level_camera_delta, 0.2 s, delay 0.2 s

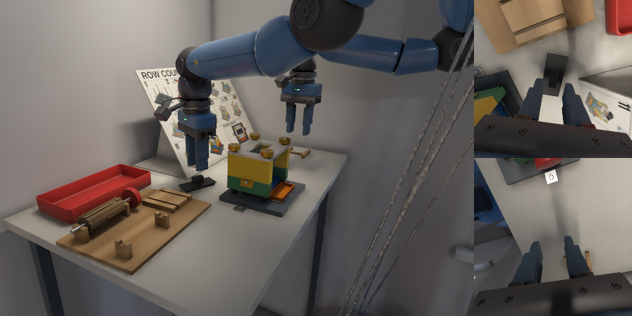R 170 209 817, 0 100 -1, -82 1 57, 36. L -90 262 690, 0 100 0, -58 0 81, 32. Base. Camera 326, 1 34 94, 100 -2 0

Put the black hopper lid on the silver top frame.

R508522516501500500500 L500500500 B500500500
